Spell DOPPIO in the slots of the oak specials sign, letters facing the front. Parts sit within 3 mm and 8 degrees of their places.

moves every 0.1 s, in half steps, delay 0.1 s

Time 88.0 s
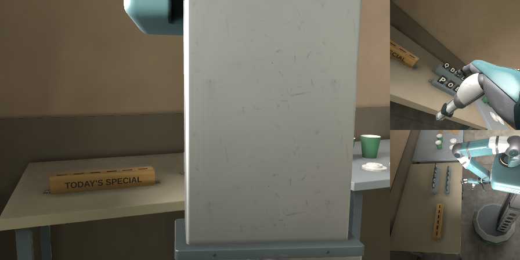C508 R516549500493588547496453588096t515488623i521606624m504606625e519453513

hold
B500500502
B500500506
B500500512
B500500519
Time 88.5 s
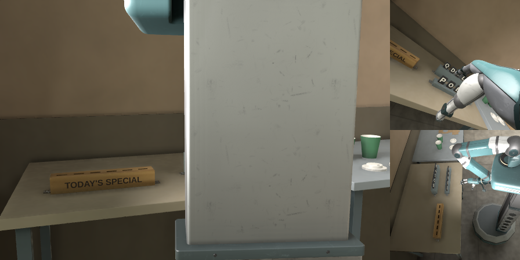C508 R515549500492588547496453588096t515488623i521606624m504606625e518453513

B500500525
B499500531
B499500537
B499500543
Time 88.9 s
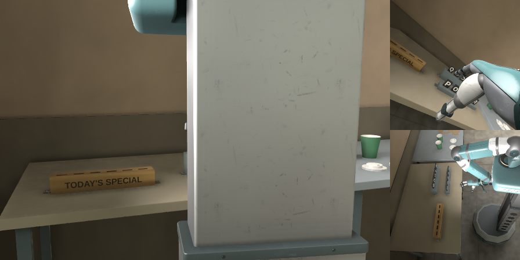C508 R508549498489588546489453588096t515488623i521606624m504606625e511453512

R498500499 B500500548
B500500553
B499500558
B499500563
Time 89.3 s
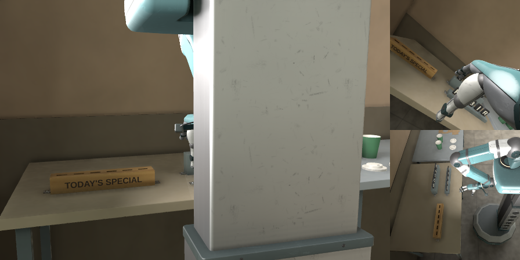C508 R496549495482588544476453585096t515488623i521606624m504606625e498453508

B499500567
B499500571
B499500575
B499500578
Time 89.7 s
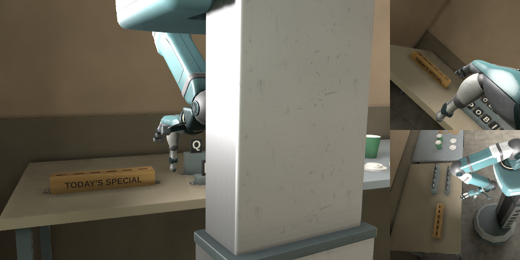C508 R481549487474588539460453579096t515488623i521606624m504606625e481453501

B499500581
B499500583
B499500585
B499500587
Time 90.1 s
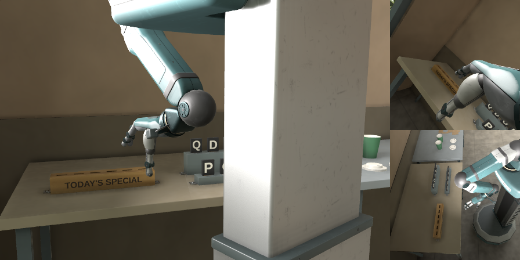C508 R465549473465588532442453567096t515488623i521606624m504606625e462453487

B499500588
B499500589
B499500589
B499500589
